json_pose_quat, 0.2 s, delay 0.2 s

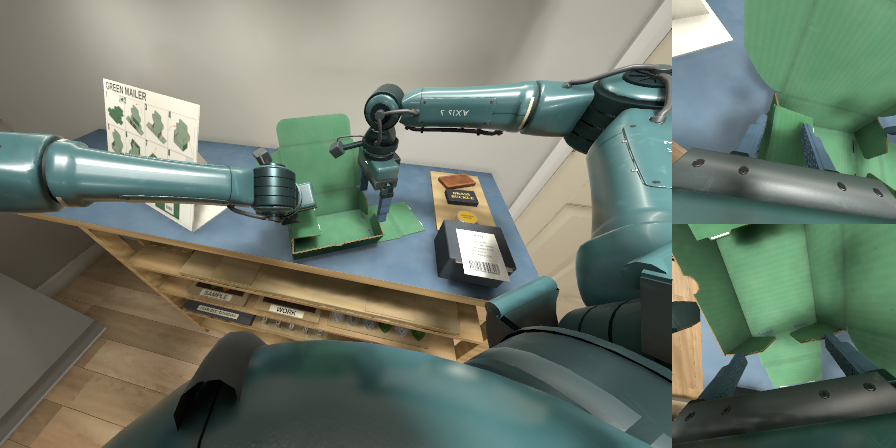R 457 -264 84, -1 0 -100, 99 -13 -1, 108. L 509 -82 79, 64 -19 -74, -16 -98 11, 47. Base. Head -22 46. Camera 103 -30 430, 65 -26 -72, -37 -93 0
{"right": {"position": [0.457, -0.264, 0.084], "rotation": [0.001, -0.752, -0.660, 0.003], "gripper": 0.108}, "left": {"position": [0.509, -0.082, 0.079], "rotation": [0.080, 0.932, -0.058, 0.349], "gripper": 0.047}, "base": [0.000, 0.000, 0.000], "head": [-0.380, 0.801]}

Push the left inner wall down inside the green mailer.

{"right": {"position": [0.460, -0.263, 0.068], "rotation": [0.000, -0.749, -0.662, 0.000], "gripper": 0.094}, "left": {"position": [0.507, -0.079, 0.078], "rotation": [0.176, 0.927, -0.010, 0.331], "gripper": 0.051}, "head": [-0.378, 0.799]}
